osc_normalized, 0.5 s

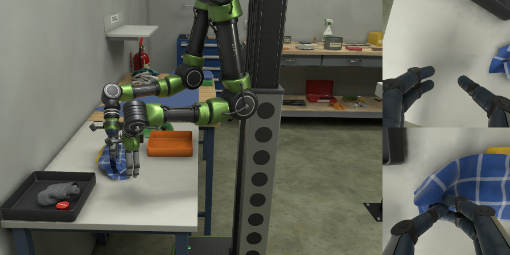R 448 58 75, 0 5 -100, 18 -98 -5, 0, tips 0 -5 143, 12 4 146, -12 0 143. L 352 238 104, 7 0 -100, 34 -94 2, 34, tips 0 26 145, 12 -25 146, -12 -25 146. Base. Camera 141 1305 686, 0 -93 -37, -100 -1 1

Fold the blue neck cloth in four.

[0.039, -0.241, 0.142, 0.199, 0.016, -0.098, 1.00, 0.000, 0.000, 0.000, 0.000, 0.000, 0.000, 0.000, 0.000, 0.000, 0.000, 0.000, 0.000, 0.000, 0.000, 0.000, 0.46, 0.000, 0.000, 0.000, 0.000, 0.000, 0.000, 0.000, 0.000, 0.000, 0.000, 0.000, 0.000]
